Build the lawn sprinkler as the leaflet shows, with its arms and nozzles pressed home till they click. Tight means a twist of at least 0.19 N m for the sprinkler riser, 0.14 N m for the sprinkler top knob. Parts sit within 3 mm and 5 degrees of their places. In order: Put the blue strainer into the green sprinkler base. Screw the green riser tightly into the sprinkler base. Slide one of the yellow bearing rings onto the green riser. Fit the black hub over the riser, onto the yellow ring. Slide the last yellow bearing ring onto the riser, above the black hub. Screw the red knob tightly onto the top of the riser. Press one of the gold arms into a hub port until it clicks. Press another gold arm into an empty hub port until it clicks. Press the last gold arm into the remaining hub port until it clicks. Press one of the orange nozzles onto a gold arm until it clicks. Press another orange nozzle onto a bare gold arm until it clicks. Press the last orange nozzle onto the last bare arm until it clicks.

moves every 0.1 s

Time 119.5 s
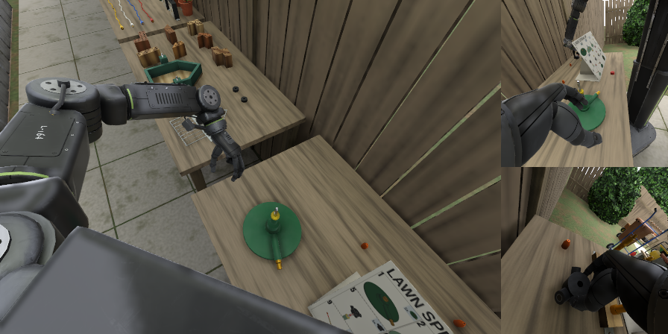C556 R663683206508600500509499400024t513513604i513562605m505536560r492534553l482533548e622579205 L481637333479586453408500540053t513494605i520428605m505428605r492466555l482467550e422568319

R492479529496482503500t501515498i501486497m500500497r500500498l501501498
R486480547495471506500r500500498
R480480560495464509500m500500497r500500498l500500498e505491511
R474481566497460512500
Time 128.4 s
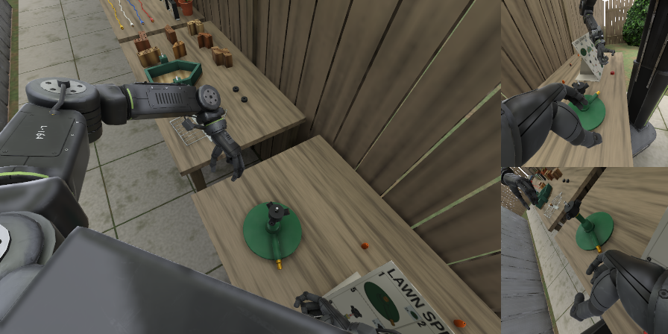C556 R525652246403526495512560579024t513514590i513564591m505537563r491534556l482533550e615587193 L482637333479586453408500540053t513494605i520428605m505428605r492466555l482467550e423568319

R519528434493520514500
R521527433493522512500
R524528431493525511500m500500499
R526528429492528509500
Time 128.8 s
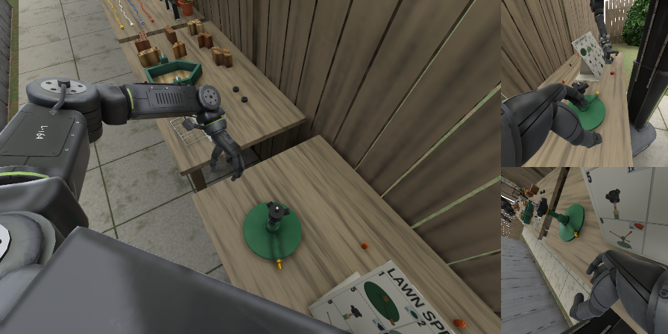C556 R533662224402511519521569569024t514514590i513565591m505537563r492534556l482533550e606583173 L482637333479586453408500540053t513494605i520428605m505428605r492466555l482467550e423568320

R527527428492529507500
R527525428491528504500
R527522428489525502500e480498481
R527518428486522499500e493498493
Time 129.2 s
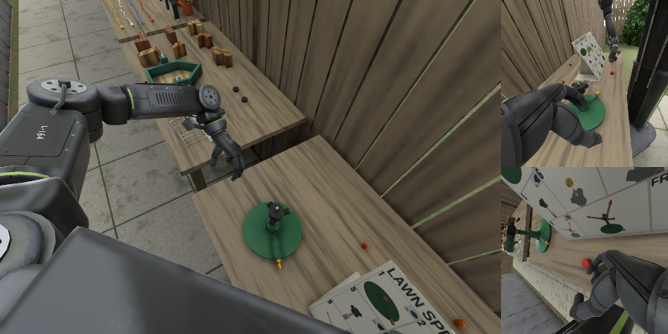C556 R544670200413508548536578552024t514514590i513565591m505537562r492534556l482533550e597581162 L482637333479586453408500540053t513494605i520428605m505428605r492466555l482467550e423568320

R528514429484517496500e503498501
R530509430482512493500e509496505
R533505432482506489500e514493509
R539502436483501484500e517492512
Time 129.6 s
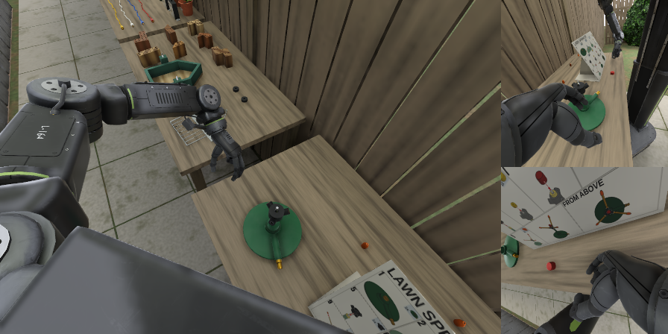C556 R555674176423524559548582529024t514514590i513565591m505537562r492534556l482533550e599580163 L482637333479586453408500540053t513494605i520428605m505428605r492466555l482467550e423568320

R547501442485496478500e517491512
R556502452488495474500e514492510
R563504463491495471500e510494507
R567506473494497469500
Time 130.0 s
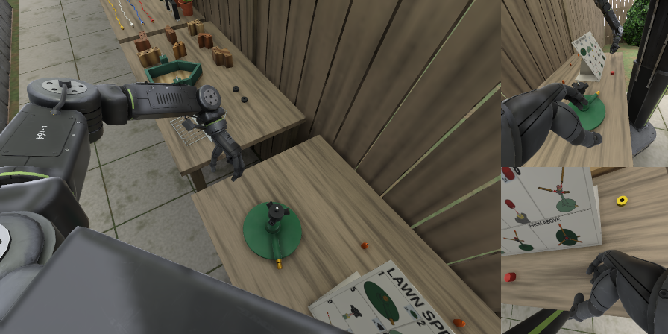C556 R574676159432553550569569520024t514514590i513565591m505537562r492534556l482533550e604577166 L482637333479586453408500540053t513494605i520428605m505428605r492466555l482467550e423568320

R569508482496500468500
R570509489498504468500
R571510495499508468500
R570511499499510468500
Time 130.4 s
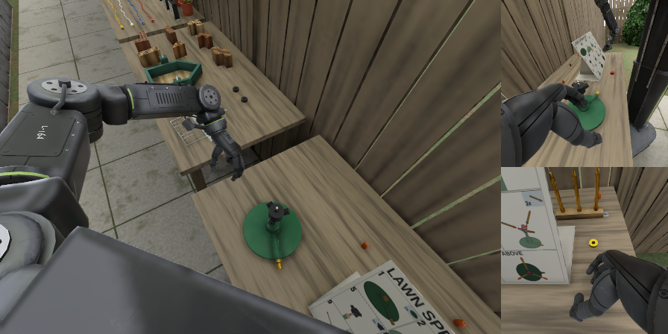C556 R600679154458575550590539517024t514514590i513565591m505537562r492534556l482533550e603577165 L482637333479586453408500540053t513494605i520428605m505428605r492466555l482467550e423568320

R567511502500513469500
R559511503500513473500
R545509503501511479500
R530507502500508486500
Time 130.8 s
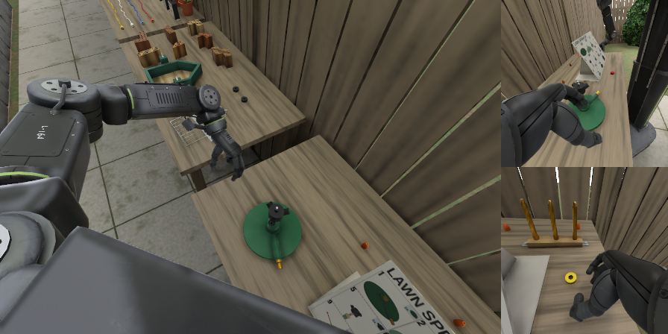C556 R622682155491584554600508505024t514514590i513565591m505537562r492534556l482533550e599582164 L482637333479586453408500540053t513494605i520428605m505428605r492466555l482467550e423568320

R517505501500505491500
R508503501
R503502500500502498500
R500501500
